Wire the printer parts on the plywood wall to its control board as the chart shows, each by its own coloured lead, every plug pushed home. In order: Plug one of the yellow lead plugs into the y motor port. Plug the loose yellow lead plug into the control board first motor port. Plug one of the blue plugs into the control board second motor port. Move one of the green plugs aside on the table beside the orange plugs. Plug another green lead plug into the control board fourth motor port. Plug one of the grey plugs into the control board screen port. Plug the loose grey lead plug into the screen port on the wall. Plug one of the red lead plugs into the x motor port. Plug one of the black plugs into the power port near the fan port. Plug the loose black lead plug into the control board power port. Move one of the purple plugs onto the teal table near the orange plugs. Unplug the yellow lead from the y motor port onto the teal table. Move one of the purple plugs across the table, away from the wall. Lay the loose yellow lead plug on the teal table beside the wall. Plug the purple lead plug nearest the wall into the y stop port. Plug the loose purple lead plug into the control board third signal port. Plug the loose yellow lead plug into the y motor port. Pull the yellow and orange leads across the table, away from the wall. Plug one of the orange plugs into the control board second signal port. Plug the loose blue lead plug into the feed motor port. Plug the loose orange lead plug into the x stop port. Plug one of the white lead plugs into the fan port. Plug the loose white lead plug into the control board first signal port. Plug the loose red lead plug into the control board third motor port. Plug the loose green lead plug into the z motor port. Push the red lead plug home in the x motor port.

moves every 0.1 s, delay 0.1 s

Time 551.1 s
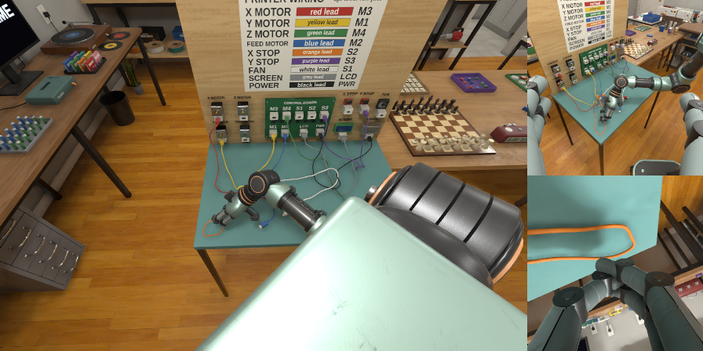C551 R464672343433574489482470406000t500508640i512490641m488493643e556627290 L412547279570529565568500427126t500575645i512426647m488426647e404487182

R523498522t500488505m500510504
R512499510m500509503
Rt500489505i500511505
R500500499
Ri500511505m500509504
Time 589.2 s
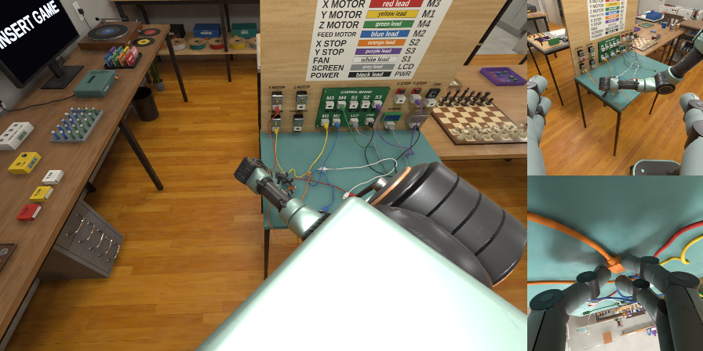C551 R526680379564573525485480597004t500489645i512514648m488506646e538625303 L412547279570529565568500427126t500575645i512426647m488426647e404487182

Rt500525484i500470485m500484491
Rt500523486i500469484m500487493
hold
hold
Rm500500497
hold
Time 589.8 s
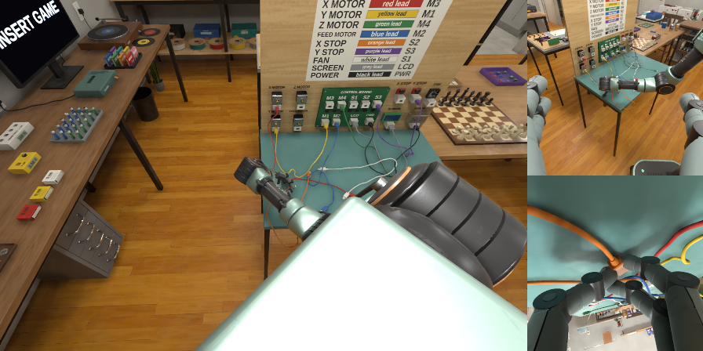C551 R526680379564573525485480597000t500493643i512515648m488498642e538625303 L412547279570529565568500427126t500575645i512426647m488426647e404487182

hold
Rt500522487
Ri500468483
hold
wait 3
R502489495501496497500
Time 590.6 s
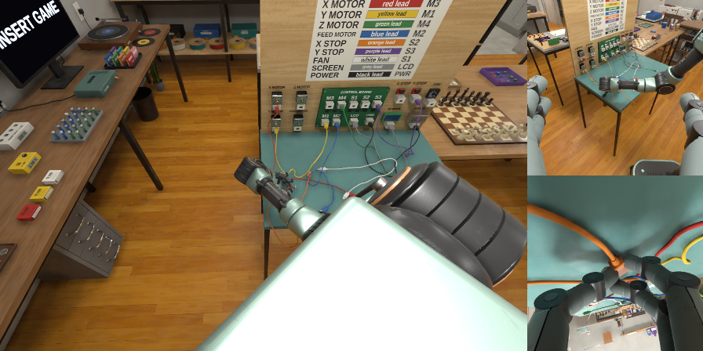C551 R526680379564573525485480597000t500495642i512515648m488501641e538625303 L412547279570529565568500427126t500575645i512426647m488426647e404487182

R502475490502491494500
R501461486502488492500
R501454484503487491500
R502451484503486491500
R503450484502486491500
